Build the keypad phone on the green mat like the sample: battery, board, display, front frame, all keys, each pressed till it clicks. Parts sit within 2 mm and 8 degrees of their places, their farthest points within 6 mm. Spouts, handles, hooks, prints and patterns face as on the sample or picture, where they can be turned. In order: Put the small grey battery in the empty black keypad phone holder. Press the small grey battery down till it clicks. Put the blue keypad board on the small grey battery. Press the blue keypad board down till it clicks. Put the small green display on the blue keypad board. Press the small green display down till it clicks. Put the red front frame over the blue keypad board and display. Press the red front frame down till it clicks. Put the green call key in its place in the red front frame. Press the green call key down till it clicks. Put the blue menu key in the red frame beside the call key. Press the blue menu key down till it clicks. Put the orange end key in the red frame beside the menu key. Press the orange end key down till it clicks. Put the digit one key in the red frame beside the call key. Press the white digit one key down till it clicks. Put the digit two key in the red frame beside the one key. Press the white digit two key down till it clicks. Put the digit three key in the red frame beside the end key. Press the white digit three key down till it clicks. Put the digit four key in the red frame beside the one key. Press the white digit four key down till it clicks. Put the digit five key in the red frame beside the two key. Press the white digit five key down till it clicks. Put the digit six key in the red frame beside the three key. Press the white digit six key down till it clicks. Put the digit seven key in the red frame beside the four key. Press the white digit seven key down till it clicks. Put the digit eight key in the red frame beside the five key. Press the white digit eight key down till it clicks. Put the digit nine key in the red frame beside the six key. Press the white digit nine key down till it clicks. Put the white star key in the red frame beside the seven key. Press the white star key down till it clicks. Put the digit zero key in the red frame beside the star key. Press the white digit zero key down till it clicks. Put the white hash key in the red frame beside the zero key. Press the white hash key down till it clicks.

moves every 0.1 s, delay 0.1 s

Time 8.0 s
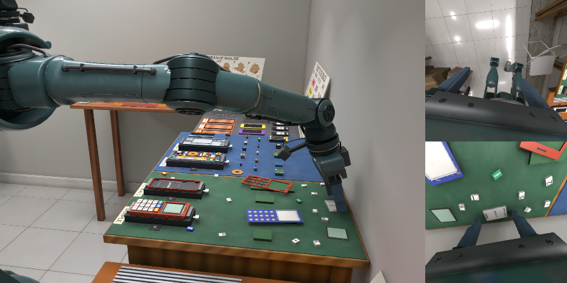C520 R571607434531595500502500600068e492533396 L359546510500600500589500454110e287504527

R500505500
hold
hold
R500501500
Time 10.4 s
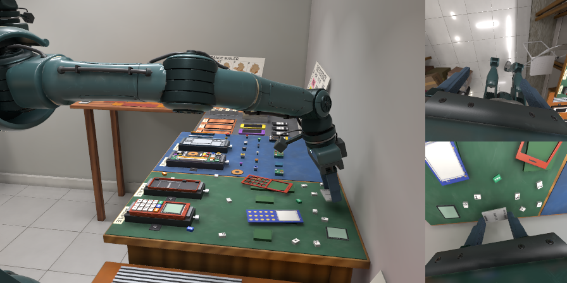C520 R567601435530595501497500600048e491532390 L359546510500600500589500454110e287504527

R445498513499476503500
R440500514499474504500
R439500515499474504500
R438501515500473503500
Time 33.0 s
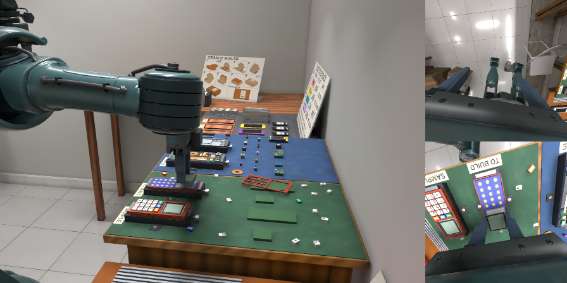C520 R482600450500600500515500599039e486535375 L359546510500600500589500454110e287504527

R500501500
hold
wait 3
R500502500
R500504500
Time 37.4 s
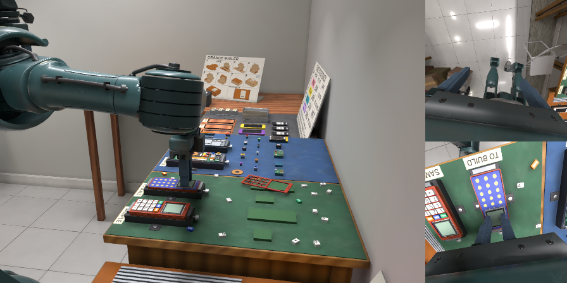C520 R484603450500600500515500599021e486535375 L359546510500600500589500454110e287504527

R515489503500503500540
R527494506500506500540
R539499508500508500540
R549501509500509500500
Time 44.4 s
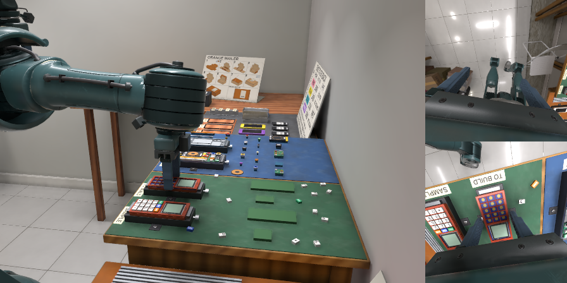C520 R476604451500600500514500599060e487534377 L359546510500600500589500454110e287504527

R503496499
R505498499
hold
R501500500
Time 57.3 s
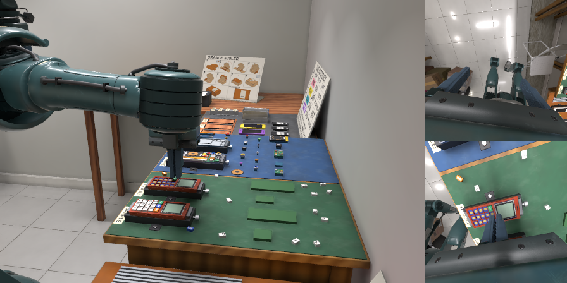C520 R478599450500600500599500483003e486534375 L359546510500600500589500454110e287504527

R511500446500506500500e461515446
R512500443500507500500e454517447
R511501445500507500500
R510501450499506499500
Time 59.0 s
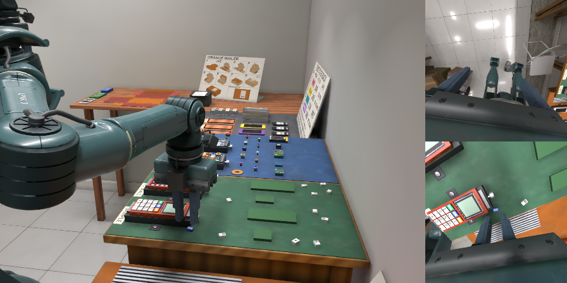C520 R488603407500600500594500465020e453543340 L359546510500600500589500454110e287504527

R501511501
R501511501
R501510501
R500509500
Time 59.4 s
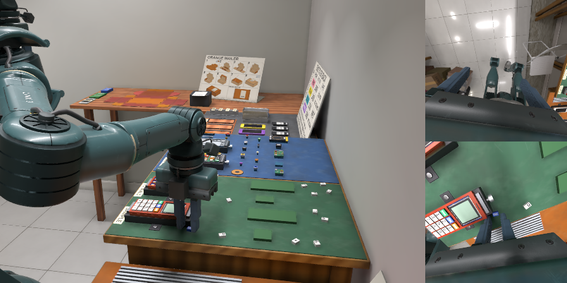C520 R489608407500600500593500464020e454542341 L359546510500600500589500454110e287504527

R500506500
R500504500
R500502500
hold
hold
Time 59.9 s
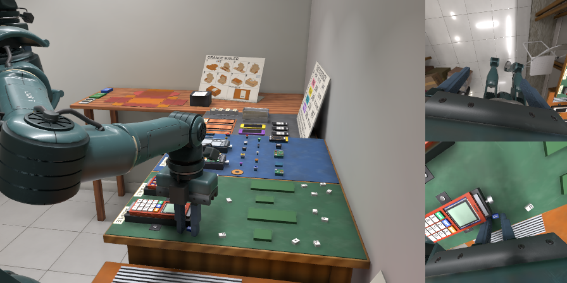C520 R489610407500600500593500464020e455542341 L359546510500600500589500454110e287504527

R500501500
R500500500500501500500
R500499500e498504499
R500498500
R499498500
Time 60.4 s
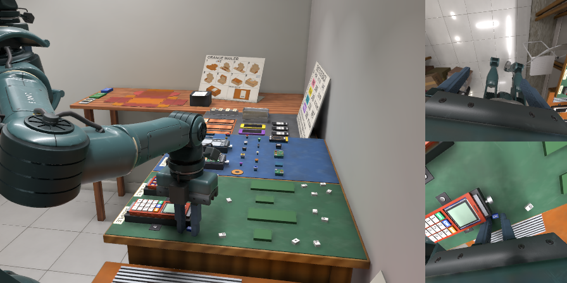C520 R489610407500600500593500463020e455543341 L359546510500600500589500454110e287504527

R500498500
R500499500
hold
R500500500500500500490
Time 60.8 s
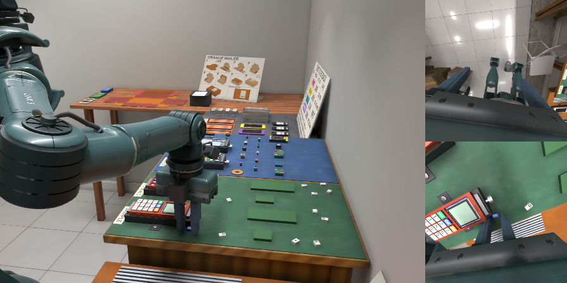C520 R489609407500600500593500464020e454543341 L359546510500600500589500454110e287504527

hold
hold
hold
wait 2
R500494500
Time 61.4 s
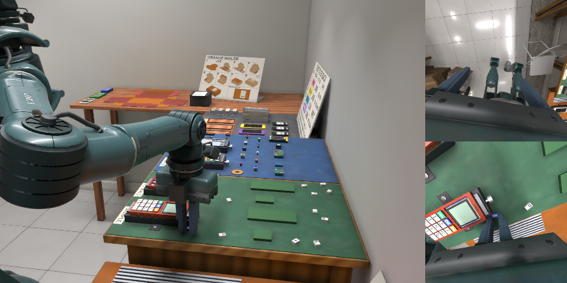C520 R489609407500600500593500463013e454543341 L359546510500600500589500454110e287504527

R500486501
R499478503500502500500
R498475507500507500500
R495481517500516500500e513502509
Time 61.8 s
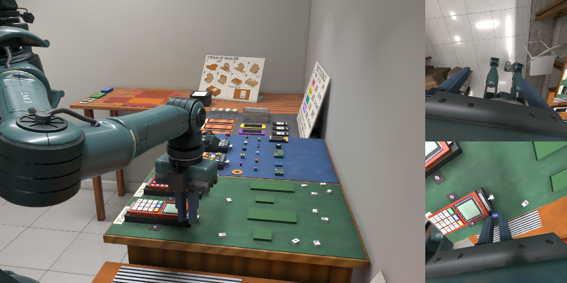C520 R488602408500600500592500461013e454542341 L359546510500600500589500454110e287504527

R491490529500525500500e523502515
R487497540500534501500e534499525
R485500548500541501500e541495532
R485500550500544500500e542492538
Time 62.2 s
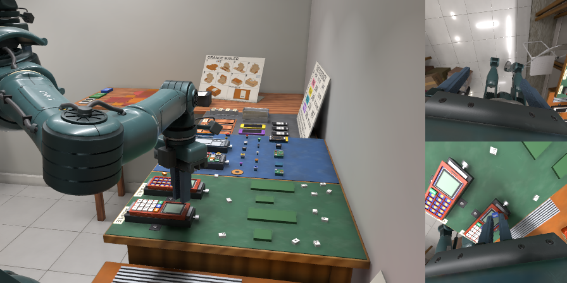C520 R484598423500600500568500427013e464542347 L359546510500600500589500454110e287504527

R484500550500544500500
R485500547500542500500
R487501542500539501500
R490503532501530501500
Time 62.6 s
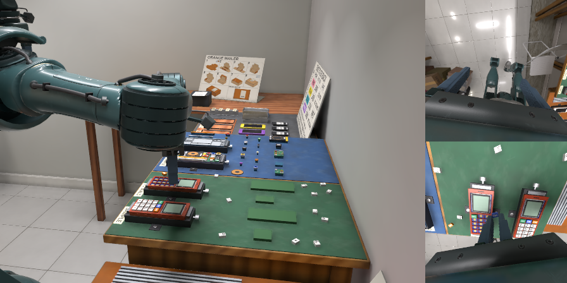C520 R478598442500600499518499402013e481537367 L359546510500600500589500454110e287504527

R493505521501519500500
R496505510501510500500
R499503503
hold
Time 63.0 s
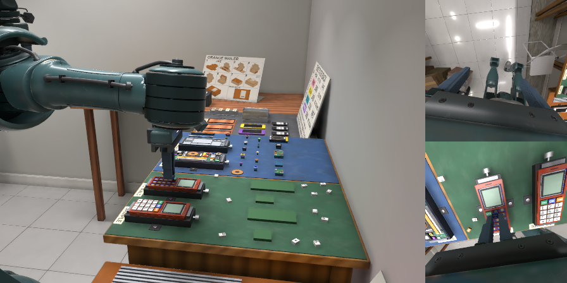C520 R474600452500600500486500401013e487534378 L359546510500600500589500454110e287504527

R501501500500500500500
hold
hold
R500501499
R500502498
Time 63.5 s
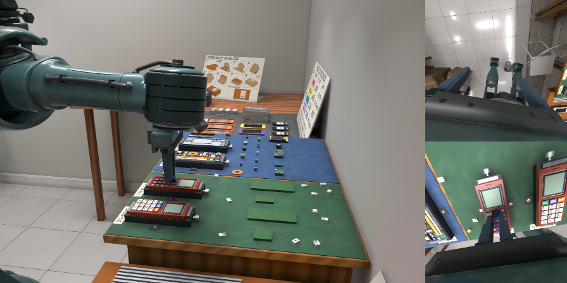C520 R474601452500600500486500401013e487534378 L359546510500600500589500454110e287504527

R501504499
R501504500
R500503500
R499502500500500500504
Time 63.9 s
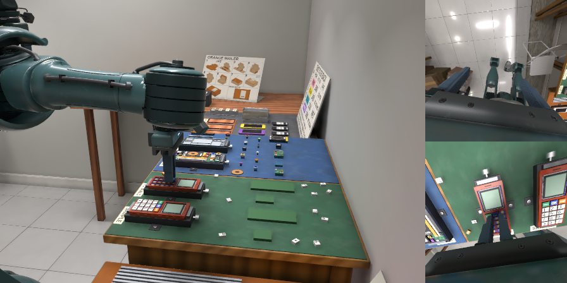C520 R475602451500600500486500401013e487534378 L359546510500600500589500454110e287504527

hold
hold
R501499500
R501497500
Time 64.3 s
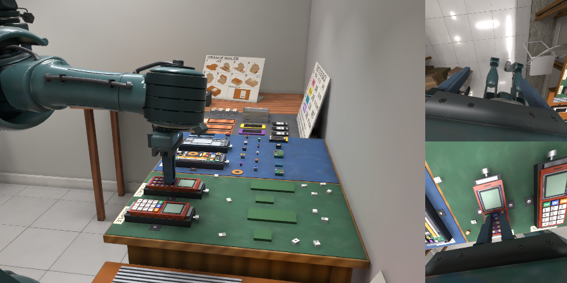C520 R474602451500600500486500401017e487534378 L359546510500600500589500454110e287504527

R504497499
R507499499
R506500499
hold
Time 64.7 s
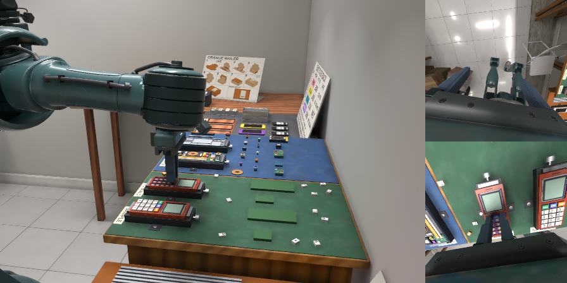C520 R476602451500600500486500401017e487534377 L359546510500600500589500454110e287504527

hold
R500500500500500500490
hold
hold
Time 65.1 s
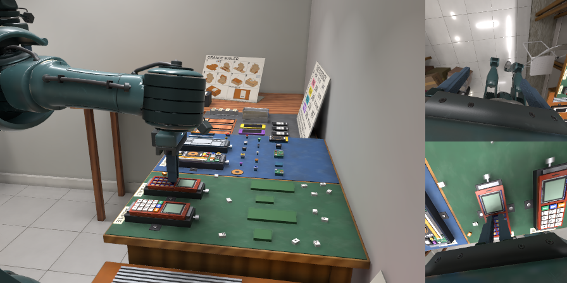C520 R477602451500600500486500401007e487534377 L359546510500600500589500454110e287504527

hold
hold
R500502500
R500505499
R501507499
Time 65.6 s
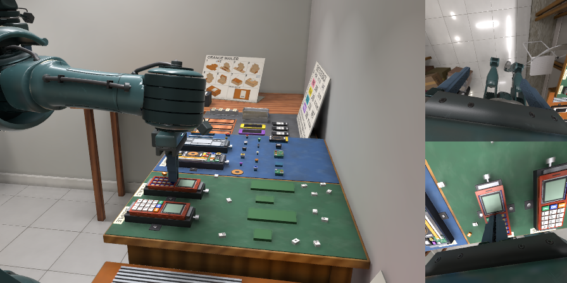C520 R477602451500600500486500401003e487534377 L359546510500600500589500454110e287504527

R501508499
R501510499
R501511499
hold
hold
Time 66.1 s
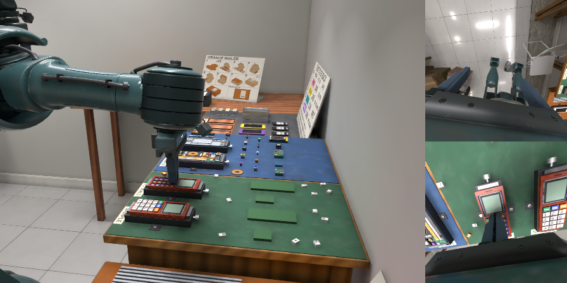C520 R477603451500600501486501401003e487534377 L359546510500600500589500454110e287504527

R500504499
R499498500499499500500
R497492506499495500500
R495488514500489500519
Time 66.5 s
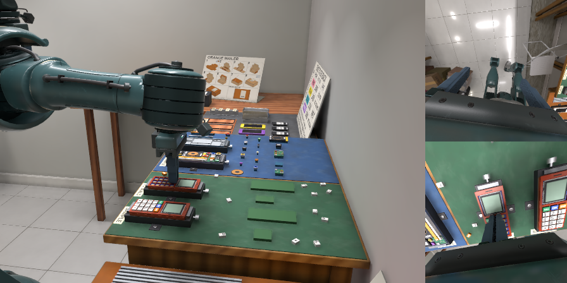C520 R477603451500600500486500401003e487534377 L359546510500600500589500454110e287504527

R491492526500478500500
R488499537500468500500
R486507541500465500500e511488552
R486512539500466500500
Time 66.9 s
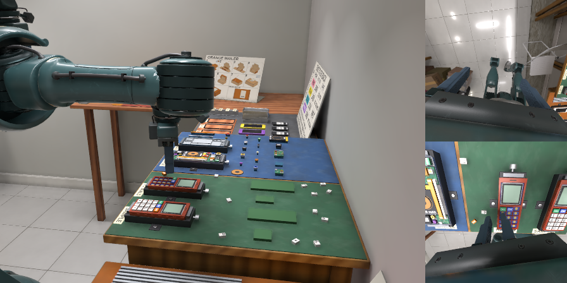C520 R473599459500600500511500401020e491532390 L359546510500600500589500454110e287504527

R490512530501474500500
R493511518501484500500
R497507508501493500500
hold
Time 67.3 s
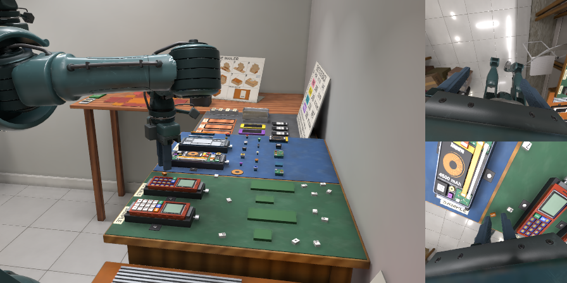C520 R468604475500600500555500416022e493529407 L359546510500600500589500454110e287504527

R501501500
hold
R500501500
hold
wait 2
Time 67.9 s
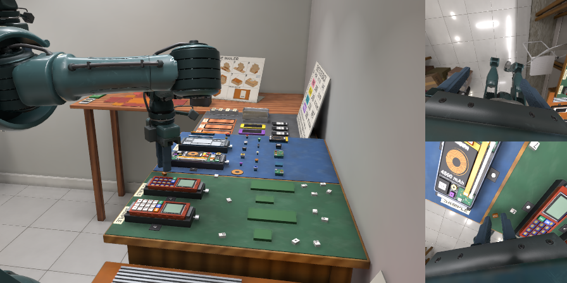C520 R467605476500600500556500417022e493530407 L359546510500600500589500454110e287504527

R500502500
R500505501
R500507501
R499507501500501500500
R499506501
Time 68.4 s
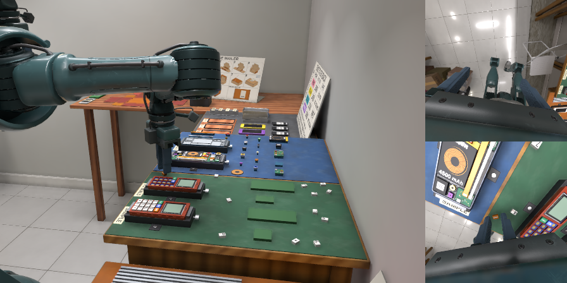C520 R467607476500600500556500417022e493530408 L359546510500600500589500454110e287504527

R500504500
hold
hold
R499500500500500500488
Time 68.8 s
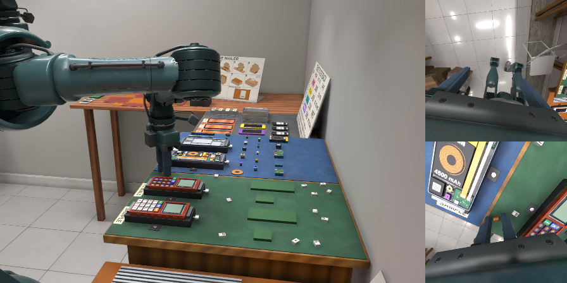C520 R467609476500600500555500416022e493531409 L359546510500600500589500454110e287504527

hold
R500500500
hold
hold
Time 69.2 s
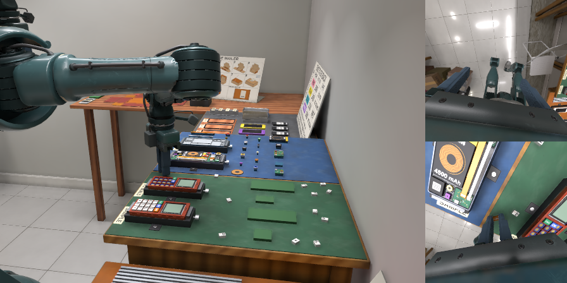C520 R467609476500600500555500417013e493531409 L359546510500600500589500454110e287504527

hold
R500494500
R501486498500502500500
R503478491500507500500
R506475481500514500500
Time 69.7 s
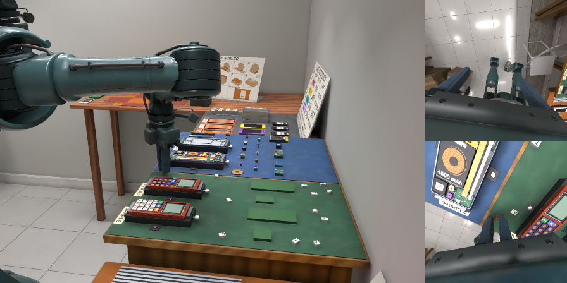C520 R467607476500600500555500416013e493530407 L359546510500600500589500454110e287504527

R509481467500524500500
R513491456500532500500
R514497453500534500500
R512500457499531500500
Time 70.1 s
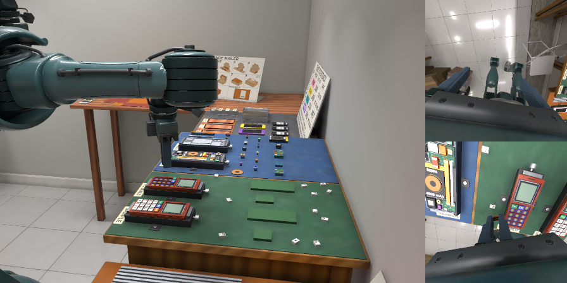C520 R472598462500600501523501403013e491531390 L359546510500600500589500454110e287504527

R509503469499523500500
R506506481499514500500
R503505492500506500500
R501503498500502500500
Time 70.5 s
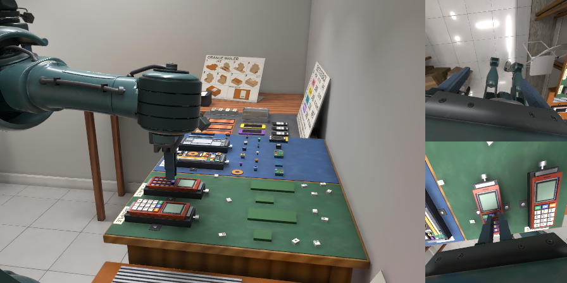C520 R476599448500600500487500401013e485535374 L359546510500600500589500454110e287504527

R500502500
hold
hold
hold
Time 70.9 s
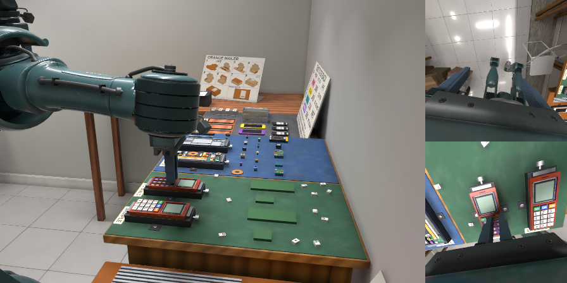C520 R476600447500600500485500401013e485535373 L359546510500600500589500454110e287504527

R499502500
R499503499
R499504499
R499504500500499500500
R500504500
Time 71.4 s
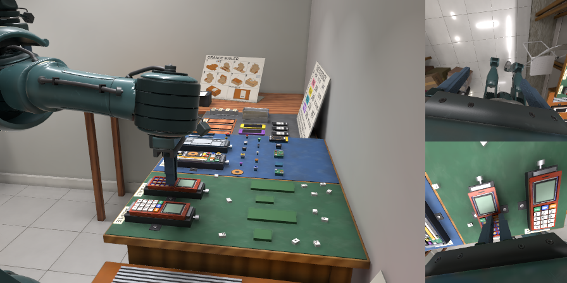C520 R476601447500600500486500401013e485535373 L359546510500600500589500454110e287504527

R501502500500500500504
R500501500
hold
hold
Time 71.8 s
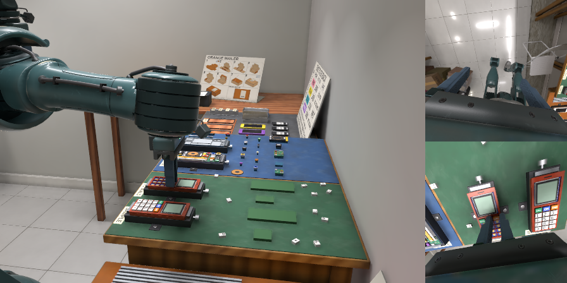C520 R476603447500600500486500401017e485535373 L359546510500600500589500454110e287504527

hold
R500498500
R500496500500500500490
hold
hold
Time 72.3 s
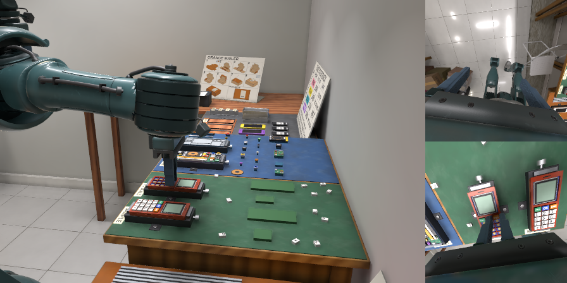C520 R476602447500600500486500401012e485535373 L359546510500600500589500454110e287504527

hold
hold
R501502500
R501505499
R501508499
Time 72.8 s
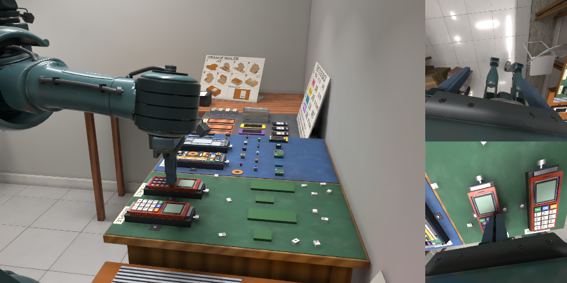C520 R476602447500600500486500401003e485535373 L359546510500600500589500454110e287504527

R501509499
R501511499
R500512499
hold
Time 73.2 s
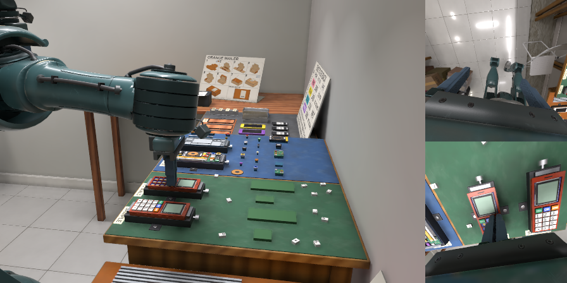C520 R476603447501600501486501401003e485535373 L359546510500600500589500454110e287504527

hold
R500505499
R501498499
R506492498500504501500
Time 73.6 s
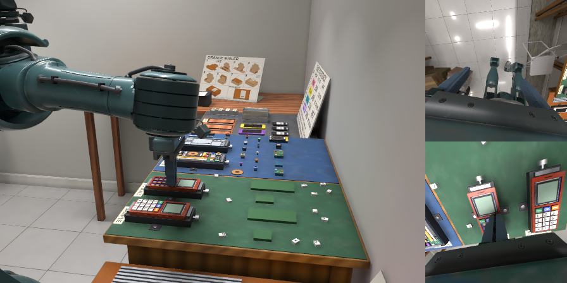C520 R476603447501600500486501401003e485535373 L359546510500600500589500454110e287504527

R514489496500509500515
R527492493500516500500
R541497491500524500500
R552500488500531500500e495504493
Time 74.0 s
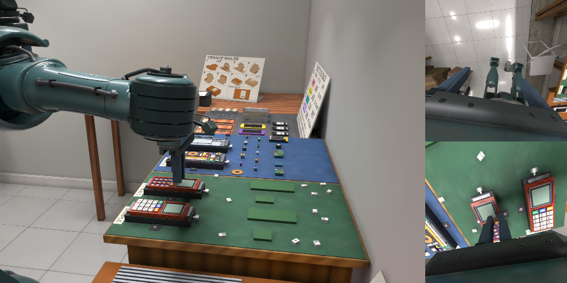C520 R483599445500600500473500404016e483535370 L359546510500600500589500454110e287504527

R558501485499534500500e497504496
R561501484499536500500e500501501
R561500485500536499500e504497506
R561500485500536499500e506496511
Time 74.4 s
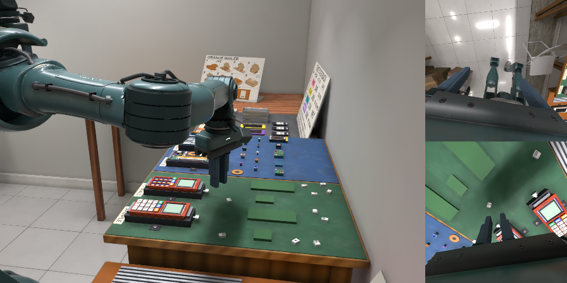C520 R507599440499600500429499429018e483537369 L359546510500600500589500454110e287504527

R562501484499536499500
R562501485499536499500
R560502485500536499500
R555507486500533499500
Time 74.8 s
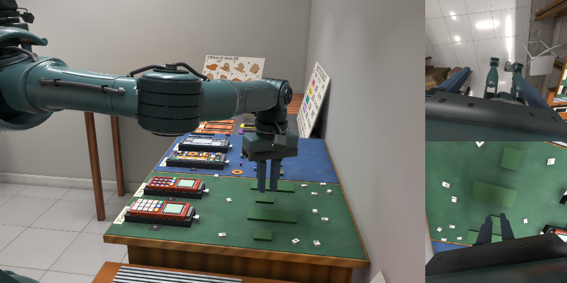C520 R534599433499600500403499477018e486534376 L359546510500600500589500454110e287504527

R547512489499527499500e512495538
R534513493499519499500e509498533
R521511496500512499500e506501522
R509507498500505499500e502502510
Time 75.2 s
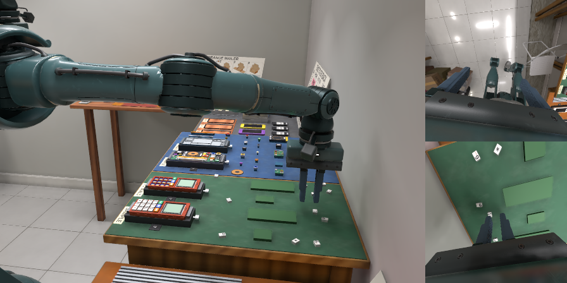C520 R553603428499600500401499516018e491533390 L359546510500600500589500454110e287504527

R503503500e501501503
R500502500e500501501
Re500500501
R500501500
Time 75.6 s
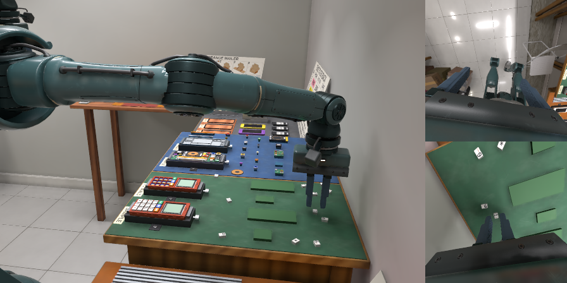C520 R557605428500600500403500523018e492533393 L359546510500600500589500454110e287504527

hold
hold
R500503500
R500505500
R500506500
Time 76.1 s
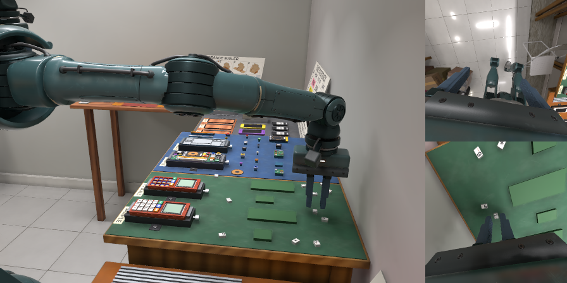C520 R557606428500600500403500523018e492534393 L359546510500600500589500454110e287504527

R500507500500499500500
R500506500
R500504500
hold
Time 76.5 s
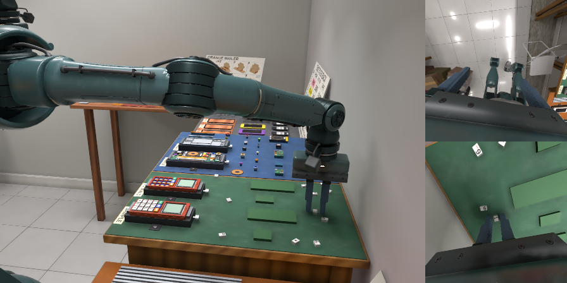C520 R557609428500600500402500522018e492534394 L359546510500600500589500454110e287504527

hold
R500500500500500500490
hold
hold
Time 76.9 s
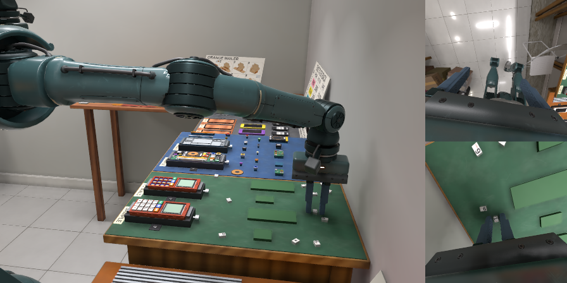C520 R557609428500600500402500522017e492534394 L359546510500600500589500454110e287504527

hold
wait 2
R499493501500499500500
R497485502500496500500
R489478504500488500500
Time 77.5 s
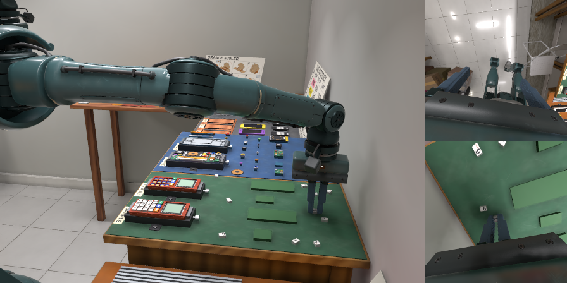C520 R557608428500600500402500521009e492534394 L359546510500600500589500454110e287504527

R480475507500478500500
R470482511500466500500
R462492514500457501500
R458497515500453501500
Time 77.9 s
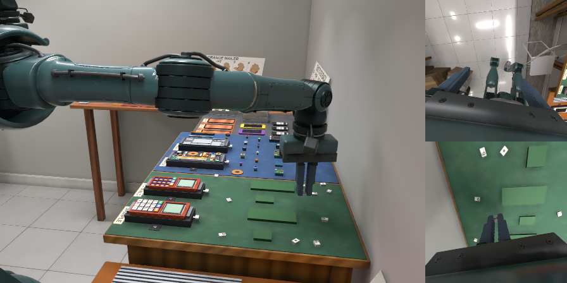C520 R550599430500600500400500497009e489532384 L359546510500600500589500454110e287504527

R456499516500451501500
R455500516500451500500
R455501516500451501500
R456500516500451501500e496505491
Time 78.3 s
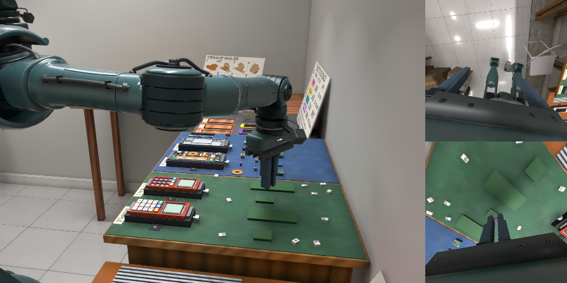C520 R529598437501600500434500425009e486534375 L359546510500600500589500454110e287504527

R456500516500451501500e497504494
R456500516500450501500e498502497
R456500515500451501500e500500500
R456500515500451501500
